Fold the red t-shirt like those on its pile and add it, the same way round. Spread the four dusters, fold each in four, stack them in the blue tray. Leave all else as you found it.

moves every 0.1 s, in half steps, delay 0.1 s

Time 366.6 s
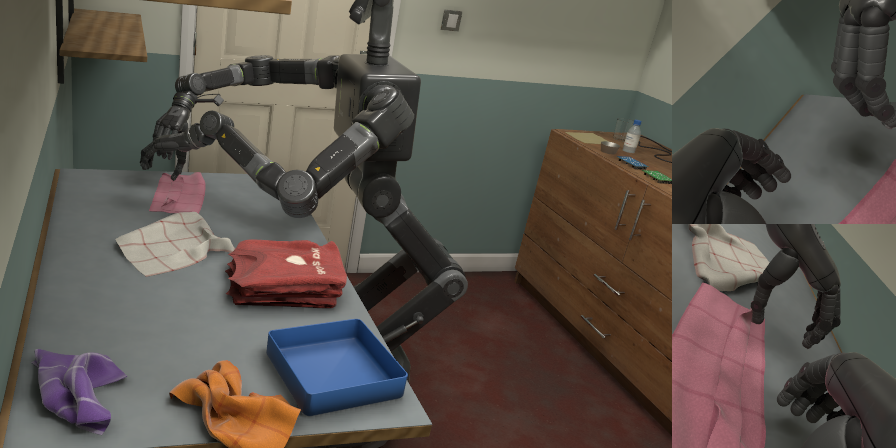C524 R403681746495598482474482405060t515509625i521584625m504584625r488585622l473587610e454630842 L404680707473596505594528482060t515491624i521416626m504416625r488415622l473413609e500664654

R513498482495534501500 L518498469
R513500482495534501500 L518500469
R513500482495534501500 L517500471
R513502482495536501500 L516500472e517492475
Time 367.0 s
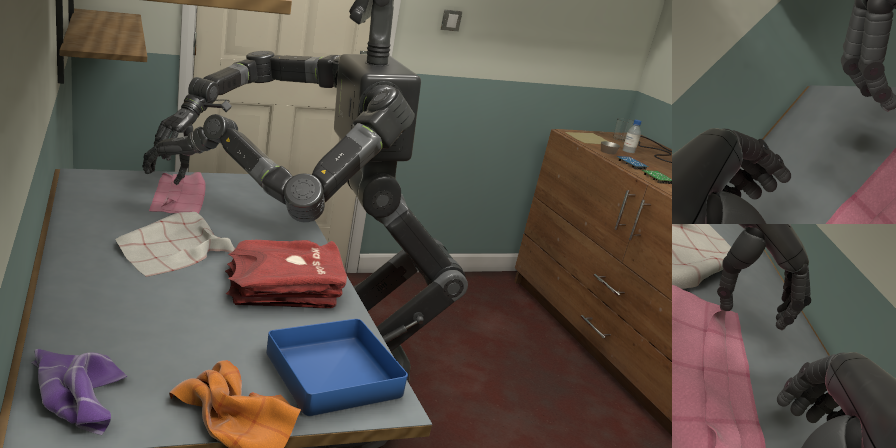C524 R405681743489598481453478415060t515509625i521584625m504584625r488585622l473587610e454629843 L407680701472596505594528482060t515491624i521416626m504416625r488415622l473413609e505664649

R513502482496534502500 L515500474
R511504481496534502500 L515504474
R511510481498532503500 L514512473
R511520481499530502500e496534472 L513520475
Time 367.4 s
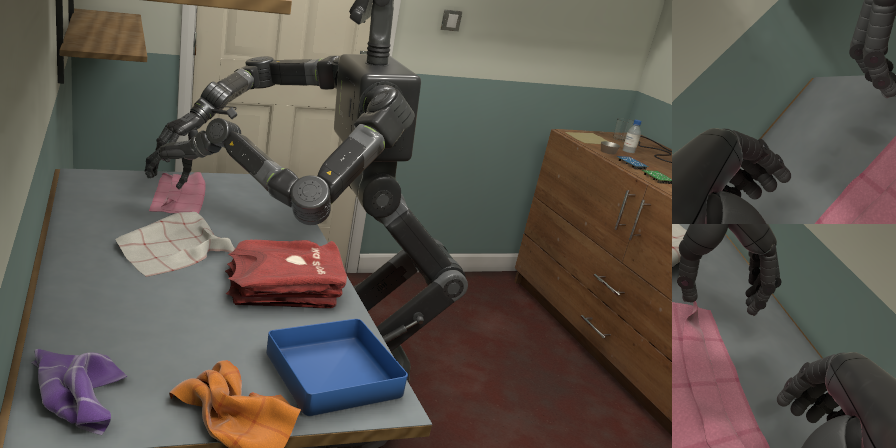C524 R407682740484597481436475427060t515509625i521584625m504584625r488585622l473587610e454634841 L409681696473596505594528482060t515491624i521416626m504416625r488415622l473413609e508663645

R508526482499528502500e497534470 L508528479
R505528484499526502500e498534471 L504532486
R498530487499516502500 L495534488
R492532490 L490532489
